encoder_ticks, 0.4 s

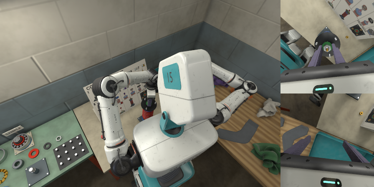R joints 98 82 -84 117 -83 102 -80, 361 -394 1027, 0 0 -100, 91 42 0, 128. L joints 134 -4 -118 95 -43 64 141, 362 -62 1042, 0 0 -100, 91 -42 0, 37. Torso joints 388. Base. Camera -102 238 1856, 54 -27 -80, -42 -91 2
3164,2986,1089,3378,1104,3206,1142,128,3568,2004,706,3123,1553,2778,3651,37,388,0,0,2048

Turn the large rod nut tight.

3164,2986,1089,3378,1104,3206,1142,128,3567,2005,707,3123,1551,2779,3647,14,388,0,0,2048
